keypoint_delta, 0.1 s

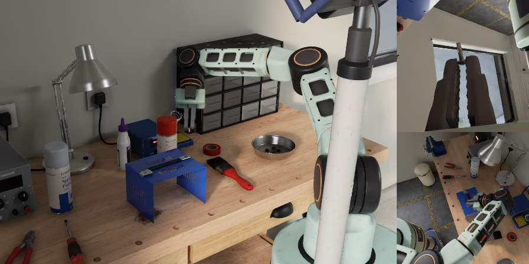R -17 637 1426, -2 67 -74, 100 1 -2, 7. Camera 884, 1 41 91, 100 -2 0

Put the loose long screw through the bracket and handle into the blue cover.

R511552535482465476473464471
